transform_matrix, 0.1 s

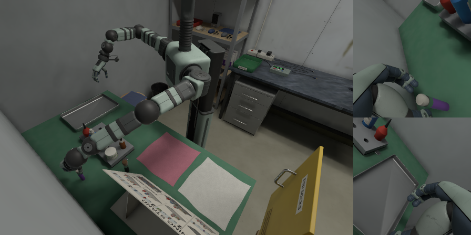R 499 -301 188, 0 0 -100, 87 49 0, 54, tips 13 6 104, 20 73 105, 6 73 105, -9 33 56. L 675 282 86, 0 0 -100, -71 71 0, 39, tips 12 -14 104, 19 -66 105, 5 -65 105, -8 -34 55. Base. Camera 435 806 801, -30 -67 -68, -93 37 4
right matrix: -0.490 0.871 0.002 0.499 0.871 0.490 0.001 -0.301 0.000 0.002 -1.000 0.188; gripper: 0.054; thumb: 0.013 0.006 0.104; index: 0.020 0.073 0.105; middle: 0.006 0.073 0.105; ring: -0.009 0.033 0.056
left matrix: -0.707 -0.707 0.000 0.675 -0.707 0.707 0.004 0.282 -0.003 0.002 -1.000 0.086; gripper: 0.039; thumb: 0.012 -0.014 0.104; index: 0.019 -0.066 0.105; middle: 0.005 -0.065 0.105; ring: -0.008 -0.034 0.055
base: 0.000 0.000 0.000

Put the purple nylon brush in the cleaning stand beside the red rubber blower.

right matrix: -0.490 0.872 0.001 0.500 0.872 0.490 0.001 -0.301 0.000 0.002 -1.000 0.187; gripper: 0.055; thumb: 0.013 0.005 0.104; middle: 0.006 0.074 0.105
left matrix: -0.707 -0.707 0.001 0.675 -0.707 0.707 0.003 0.282 -0.003 0.002 -1.000 0.062; gripper: 0.029; thumb: 0.013 -0.019 0.104; index: 0.019 -0.061 0.105; middle: 0.005 -0.061 0.105
